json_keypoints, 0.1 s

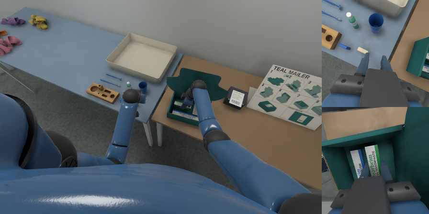R 590 -26 848, 2 24 -97, 100 -8 0, 31. L 524 241 934, 50 9 -86, 8 -100 -5, 36. Base. Camera 95 14 1671, 48 11 -87, 22 -98 0
{"right": {"points": [588.1, -54.5, 964.1, 564.9, -23.5, 847.7, 615.2, -27.8, 847.5]}, "left": {"points": [464.5, 231.2, 1037.7, 526.2, 213.5, 932.5, 521.9, 269.5, 935.5]}, "base": [0.0, 0.0, 0.000]}

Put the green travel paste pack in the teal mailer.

{"right": {"points": [587.9, -54.4, 943.7, 567.5, -23.7, 827.2, 613.2, -27.5, 827.2]}, "base": [0.0, 0.1, 0.000]}
